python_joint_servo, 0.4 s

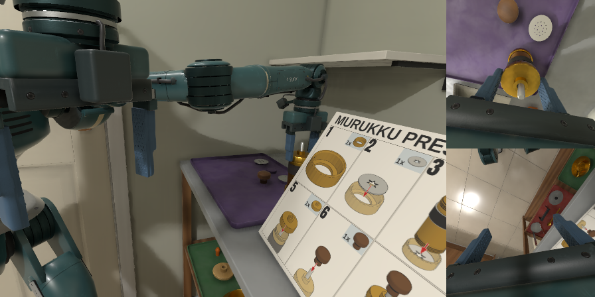R joints 114 12 -92 89 -67 94 -103, 416 14 230, 0 0 -100, 0 100 0, 110. L joints 94 8 87 64 88 94 71, 466 569 124, 0 1 -100, 60 80 1, 63. Torso joints 313. Camera 628 -105 330, -50 82 -28, 85 53 3
right.servo_j([1.981, 0.206, -1.598, 1.546, -1.170, 1.637, -1.794])
right.gripper.move(0.110)
left.servo_j([1.638, 0.134, 1.515, 1.118, 1.531, 1.636, 1.243])
left.gripper.move(0.063)
torso.move(0.313)

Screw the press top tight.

right.servo_j([1.980, 0.202, -1.599, 1.539, -1.170, 1.638, -1.796])
left.servo_j([1.630, 0.142, 1.534, 1.105, 1.531, 1.626, 0.655])
left.gripper.move(0.050)
